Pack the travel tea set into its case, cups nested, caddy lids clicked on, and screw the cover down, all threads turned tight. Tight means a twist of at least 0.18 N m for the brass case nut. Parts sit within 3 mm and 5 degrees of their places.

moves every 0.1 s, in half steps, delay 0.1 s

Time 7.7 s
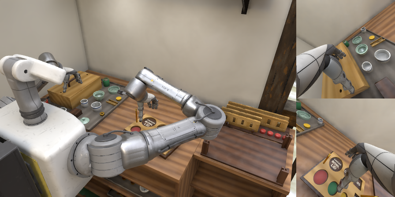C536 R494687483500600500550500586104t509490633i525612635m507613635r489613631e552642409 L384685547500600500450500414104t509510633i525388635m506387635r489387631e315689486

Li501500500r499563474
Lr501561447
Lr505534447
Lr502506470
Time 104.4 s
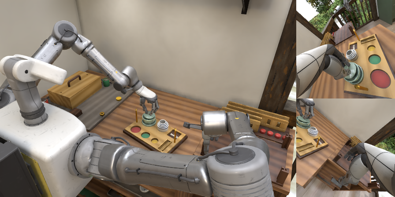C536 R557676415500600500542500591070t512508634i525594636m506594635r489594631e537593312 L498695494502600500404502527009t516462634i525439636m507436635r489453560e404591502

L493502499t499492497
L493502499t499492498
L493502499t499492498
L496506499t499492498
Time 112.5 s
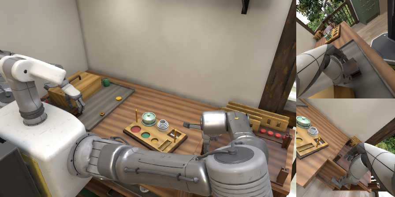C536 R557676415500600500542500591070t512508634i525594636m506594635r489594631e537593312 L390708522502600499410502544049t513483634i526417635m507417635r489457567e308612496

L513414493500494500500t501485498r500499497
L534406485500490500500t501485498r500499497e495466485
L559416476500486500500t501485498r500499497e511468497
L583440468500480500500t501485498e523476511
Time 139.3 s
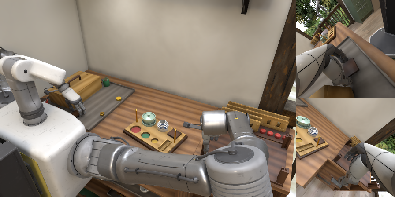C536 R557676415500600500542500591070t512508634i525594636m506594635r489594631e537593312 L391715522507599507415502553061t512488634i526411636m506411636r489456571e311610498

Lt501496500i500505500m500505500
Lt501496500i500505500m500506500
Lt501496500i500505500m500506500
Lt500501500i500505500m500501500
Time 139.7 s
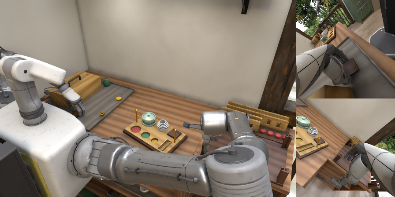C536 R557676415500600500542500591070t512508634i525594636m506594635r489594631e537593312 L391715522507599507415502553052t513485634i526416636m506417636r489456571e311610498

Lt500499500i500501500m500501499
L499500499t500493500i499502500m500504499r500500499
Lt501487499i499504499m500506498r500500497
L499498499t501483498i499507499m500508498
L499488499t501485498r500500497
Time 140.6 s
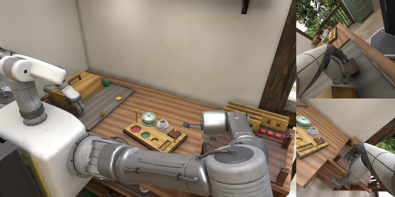C536 R557676415500600500542500591070t512508634i525594636m506594635r489594631e537593312 L391709522507599507415502553049t513484634i526418635m507418635r489456566e309607496

L542406482500488500500t501484498r500499497e495468482
L567424473500480500500t501484498r500499497e514468497
L588448465500474500500t501484498
L601470461500472500500t501484498r500499498
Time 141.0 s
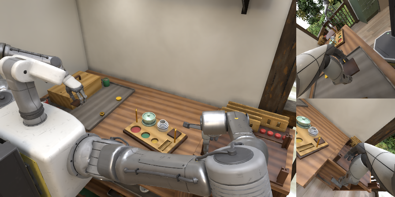C536 R556676415500600500542500591070t512508634i525594636m506594635r489594631e537593312 L399691519506599508411502545049t513484634i526418635m507418635r489455562e308600492

L604482461500470500500t501485498e576452531
L601486461501470499500t501485498r500498499e581454531
L595486458500474497500t501484498e564488534
L597488454500474497500t501484498e549536544
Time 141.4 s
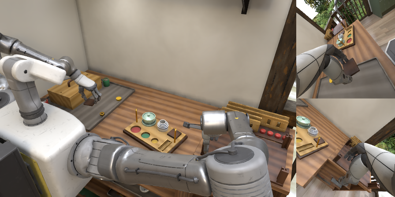C536 R557676415500600500542500591070t512508634i525594636m506594635r489594631e537593312 L421686511503600509403500525049t513484634i526418635m507418635r489454560e322591498

L599488457501470496500t501484498
L605486459501468496500t501485498
L607486458501470496500t501485498
L608486456501470496500t501484498
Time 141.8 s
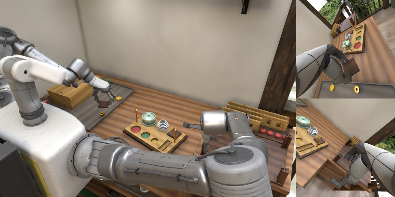C536 R556676415500600500542500591070t512508634i525594636m506594635r489594631e537593312 L441683503501600510400501505049t513484634i526418635m507418635r489453560e335598507

L607486458500470497500t501484498
L607486458500470497500t501484498e631512522
L607486458500470497500t501485498e637504509
L607486458501468499500t501485498e639498500
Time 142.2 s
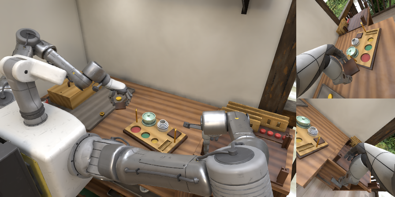C536 R557676415500600500542500591070t512508634i525594636m506594635r489594631e537593312 L464680494499600510401501483049t513483634i526418635m507418635r489453560e359602514

L607486458501468499500t501484498m500508499e638498488
L607486458501470499500t501484498e637494476
L605488459501470499500t501484498e634494464
L605486459501470499500t501485498e633498453
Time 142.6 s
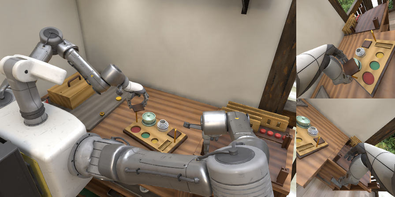C536 R557676415500600500542500591070t512508634i525594636m506594635r489594631e537593312 L486677485497600509408501461049t513483634i526418635m507418636r489453560e388601511

L604486458501468499500t501485498e627500445
L604490458501470499500t501485498e624504436
L604500458501470499500t501484498e620512429
L597522462501472499500t501484498e612530429
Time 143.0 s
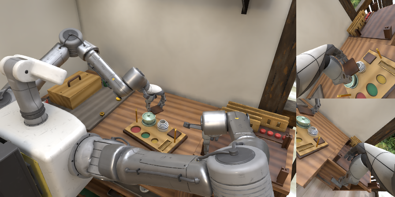C536 R557676415500600500542500591070t512508634i525594636m506594635r489594631e537593312 L509675477495599509419502442049t513483634i526418635m507418636r489453560e414600500

L585548465501474499500t501485498e602548431
L564572473501480499500t501485498e581560444
L542590482501488499500t501485498
L522596491501494499500t501484498
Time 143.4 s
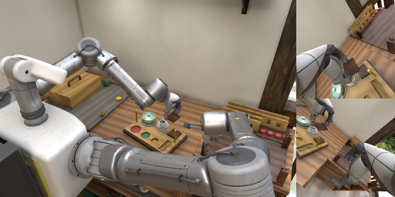C536 R557676415500600500542500591070t512508634i525594636m506594635r489594631e537593312 L527684470494599508431502428049t513483634i526418635m507418636r489453560e434607486

L507592496t501484498
L499572499t501485498e515550493
L497548500499500499500t501485498
L497524500t501484498
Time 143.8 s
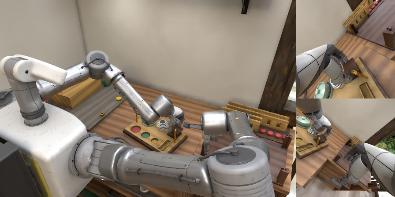C536 R557676415500600500542500591070t512508634i525594636m506594635r489594631e537593312 L530702469494599509433502426049t513483634i526418635m507418636r489453560e440620483

Lt501484498m499508498
Lt501484498
Lt501485498
Lt501485498
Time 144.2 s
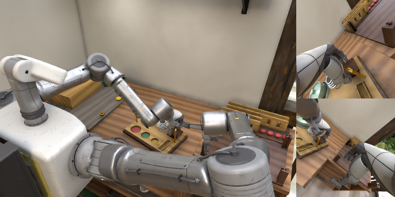C536 R557676415500600500542500591070t512508634i525594636m506594635r489594631e537593312 L530705469494599508433502426049t513483634i526418635m506418636r489453560e440622483

Lt500484498
Lt500484498
Lt500484498
Lt500484498
Lt500484498
L496498499t500484497
Lt500484497
L496498502t500484498
L493498504t500485498
L492500506500498500500t500485498
L490500507t500484498i500507499
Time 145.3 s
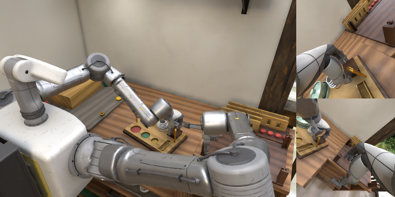C536 R557676415500600500542500591070t512508634i525594636m506594635r489594631e537593312 L530705469494599508433502426049t513484634i526418635m506418636r489453560e440622484

L490500507t500484498
L493500504t500484498
L496502502t500484498
L497502500t500484498
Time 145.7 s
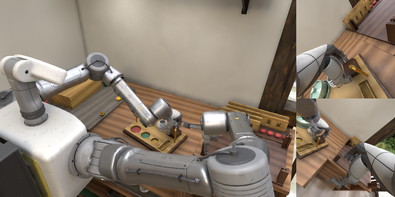C536 R557676415500600500542500591070t512508634i525594636m506594635r489594631e537593312 L528706470494599508434502425049t513483634i526418635m506418636r489453560e439622485

L497502500t500484498
Lt500484498
Lt500484498
Lt500484498
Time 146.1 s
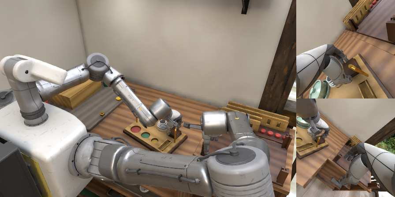C536 R557676415500600500542500591070t512508634i525594636m506594635r489594631e537593312 L528706471494599508434502425049t513484634i526418635m506418636r489453560e439623485

Lt500484497
Lt500490499i499504500m500505499
Lt500498500i500501500m500501500
Lt500501500i500499500m500499500
hold
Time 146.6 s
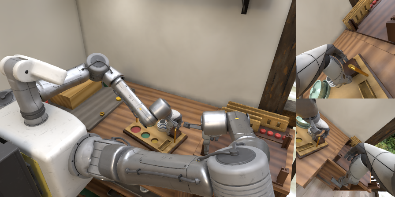C536 R557676415500600500542500591070t512508634i525594636m506594635r489594631e537593312 L528706471494599508434502425051t513485634i526418636m506418636r489453560e439623485

Lt500501500i500499500m500499500
Li500499500m500499500
L497494497t499503500i500496500m500496500
L497482497t499506500i500492500m500492500r500502504
L497462500501502499500t499507500i500491500m500490500r500503507
L496434502t499504500r500503507e494460500
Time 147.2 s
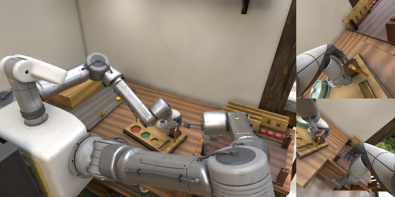C536 R557676415500600500542500591070t512508634i525594636m506594635r489594631e537593312 L528705470494600508434502425060t512488634i526413636m506413636r489453561e439622485

L489412503m500497500r500501506e486440503
L475398506500504500500i499499500m500500499r500500504e471430513
L456400511499508501500r500500503e453432527
L431416520499510501500e432440543
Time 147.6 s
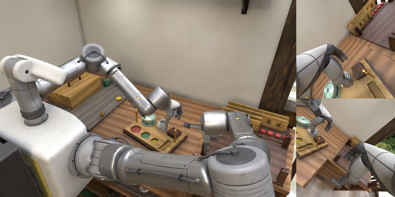C536 R557676415500600500542500591070t512508634i525594636m506594635r489594631e537593312 L527689471495599509432503427070t511493634i526407636m506406636r489456570e435610487

L412438529499514499500e415452554
L398464535499516499500
L391484537497518500500
L388500537499518501500
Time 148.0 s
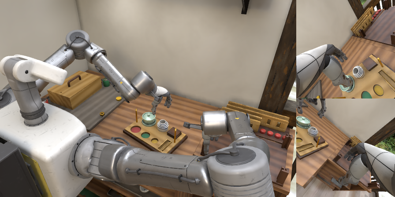C536 R557676415500600500542500591070t512508634i525594636m506594635r489594631e537593312 L510675477497600509426504433070t511493634i525406636m506406635r489456571e417600498

L388510537499518501500e387502552
L388512537497518500500e384506544
L388512537496518502500e374508540
L388512537496518502500e372512530
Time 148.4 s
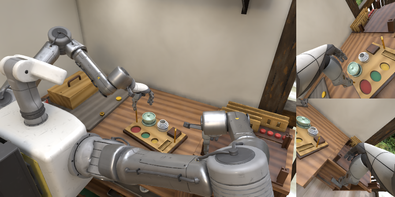C536 R557676415500600500542500591070t512508634i525594636m506594635r489594631e537593312 L488676484499600508417503444070t511493634i525406636m506406635r489456571e393600509

L386514535499518501500e370514520
L388512537499518501500e362514512
L388512537497518500500e361512498
L388512537497518500500e358508486
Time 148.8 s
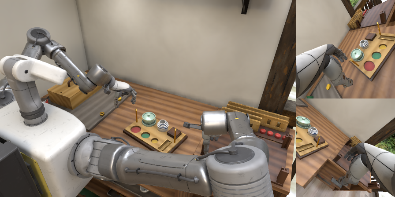C536 R557676415500600500542500591070t512508634i525594636m506594635r489594631e537593312 L465679492499600507411503455070t511493634i525406636m506406635r489456571e365603514

L389512535497518500500e362506474
L391510537497518500500e370494459
L389510535497518500500e383464443
L391508537499518501500e398452436
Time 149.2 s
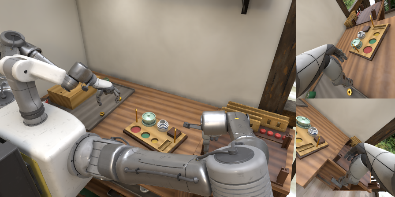C536 R557676415500600500542500591070t512508634i525594636m506594635r489594631e537593312 L442681500501600506405503468070t511493634i525406636m506406635r489456571e335604509

L391508537499518501500e404464433
L391510537497518500500e406486433
L389510538496518502500e411502434
L389512538497516503500e419516437
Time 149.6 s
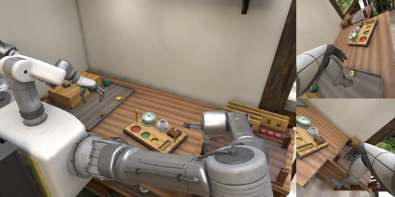C536 R557676415500600500542500591070t512508634i525594636m506594635r489594631e537593312 L419683507502600504402503481070t511493634i525406636m506406635r489456571e313597495

L391512537499516501500e428520439
L391510537499518504500e438518443
L392508535499520504500e452518452
L393508534497520503500e461516457
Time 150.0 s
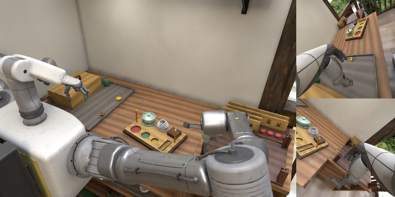C536 R556676415500600500542500591070t512508634i525594636m506594635r489594631e537593312 L396686515503600503400503493070t511493634i525406636m506406635r489456571e296601481

L392508535497518503500e471512464
L392508535496518502500
L393514534496520502500
L400530532497518503500
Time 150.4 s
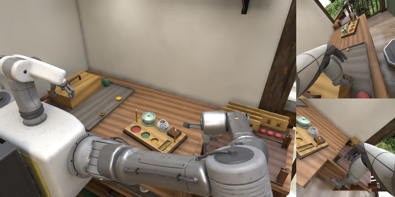C536 R556676415500600500542500591070t512508634i525594636m506594635r489594631e537593312 L374688523504600502400503506070t511493634i525406636m506406635r489456571e288605472

L416548527497516503500
L445568517
L473576508497506503500
L492562503
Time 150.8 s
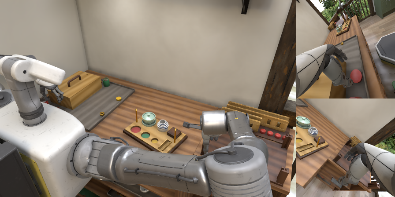C536 R556676415500600500542500591070t512508634i525594636m506594635r489594631e537593312 L357698528504600500401504516070t511493634i525406636m506406635r489456571e289606473

L497538500
hold
L498502496
L500498497
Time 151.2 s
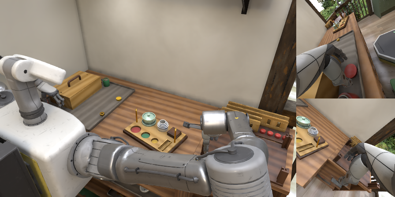C536 R557676415500600500542500591070t512508634i525594636m506594635r489594631e537593312 L355708529503600499402503517070t511493634i525406636m506406635r489456571e293606479

hold
hold
hold
L501498499
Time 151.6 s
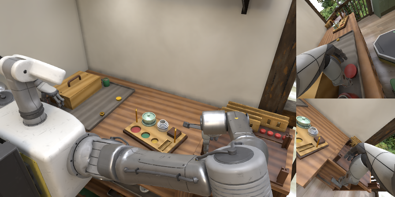C536 R556676415500600500542500591070t512508634i525594636m506594635r489594631e537593312 L356708529502600499402502517070t511493634i525406636m506406635r489456571e293606479

L503498497
hold
hold
L500506500
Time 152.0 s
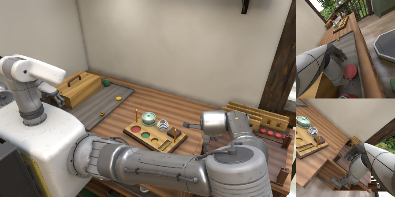C536 R556676415500600500542500591070t512508634i525594636m506594635r489594631e537593312 L356707529502600499402502517070t511493634i525406636m506406635r489456571e293606479

L500514500
L500524500
L500530497
L500528497e506514514
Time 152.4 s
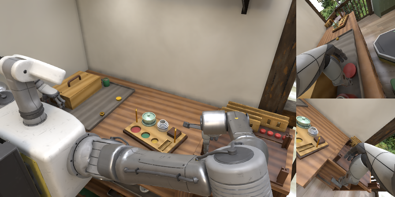C536 R556676415500600500542500591070t512508634i525594636m506594635r489594631e537593312 L356711529502600499402502517070t511493634i525406636m506406635r489456571e294606481

L500518497
L497508497
Lt500499500
hold
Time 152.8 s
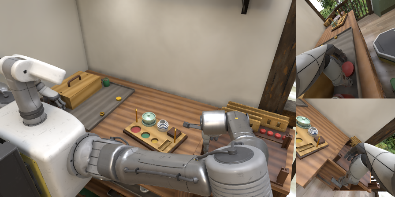C536 R556676415500600500542500591070t512508634i525594636m506594635r489594631e537593312 L356715529502600499402502517070t512492634i525406636m506406635r489456571e295608483

hold
Lt500498500i500503500m500503500
Lt501496500i500504500m500505500
Li500504500
Lt501496500i500504500m500505500
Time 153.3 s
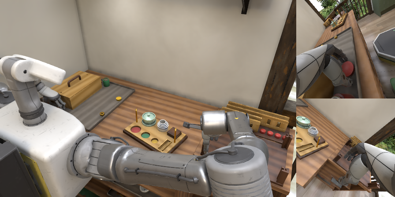C536 R556676415500600500542500591070t512508634i525594636m506594635r489594631e537593312 L356715529502600500402502517066t512492634i525410636m506410635r489456571e295608483

Lt501495500i500505500m500505500
Lm500505500
Lt501495500i500505500m500505500
Lt501495500i500505500m500505500
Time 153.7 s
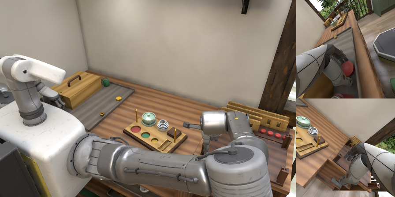C536 R556676415500600500542500591070t512508634i525594636m506594635r489594631e537593312 L356715529502600500402502517059t512490634i525415636m506416635r489456571e295608483

Lt501495500i500505500m500505500
Lt501494500i500506500m500505500
Lt501494500i500506500m500505500
Lt500499500i500506500m501500500
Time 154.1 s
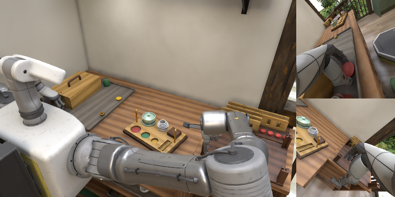C536 R556676415500600500542500591070t512508634i525594636m506594635r489594631e537593312 L356715529502600500402502517051t512489634i525421636m506421635r489456571e295608483

Lt500496500i500502500m500501500
Lt501489500i500503499m500503499r500500499
Lt501483499i499506498m500506498r500500497
Lt501482498m500506498
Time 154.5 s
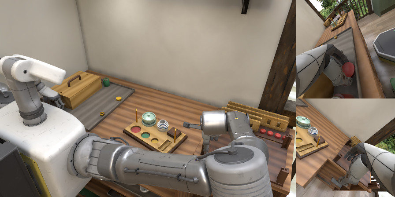C536 R557676415500600500542500591070t512508634i525594636m506594635r489594631e537593312 L356715529502600500402502517050t512489634i526423636m507422635r489456571e295608483

L501494499t501482498i499508498m500507498r500500497
L501482499t501483498r500500497
L500458497t501484498r500500497
L497432497500498500500t501484498r500500497
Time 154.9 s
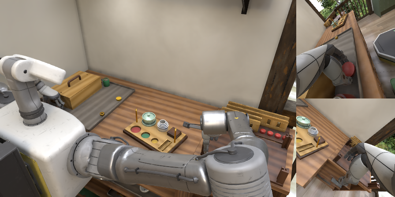C536 R557676415500600500542500591070t512508634i525594636m506594635r489594631e537593312 L356712529502600499402502517048t512487634i526423635m507423635r489456566e295608482

L496412499500492500500t501484498r500499497
L493402502500482500500t501484498r500499497
L490416504500472500500t501484498r500499497
L487442507500464500500t501484498r500499498
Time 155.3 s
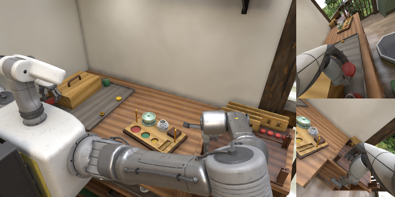C536 R556676415500600500542500591070t512508634i525594636m506594635r489594631e537593312 L355694529502600500400502508048t512487634i526423635m507423635r489455563e288606472

L486468506500462500500t501484498r500499498
L485486507500460500500t501484498r500498499
L486492506501460499500t501484498
L486494506501460499500t501484498
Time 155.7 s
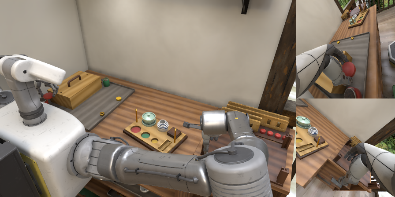C536 R556676415500600500542500591070t512508634i525594636m506594635r489594631e537593312 L352689531502600500402502480048t512487634i526423635m507423635r489454560e283606462

L486494506500462500500t501484498e485504469
L486494506500462500500t501484498
L486494506501460499500t501484499
L486494506501460499500t501484499
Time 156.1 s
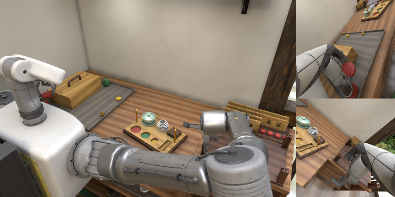C536 R556676415500600500542500591070t512508634i525594636m506594635r489594631e537593312 L349687533502600501411502454048t512487634i526423635m507423635r489453560e280607456

L486494506500460500500t501484498
L486492506500460500500t501483498
L486494506501460501500t501483498
L483494506501460501500t501484498
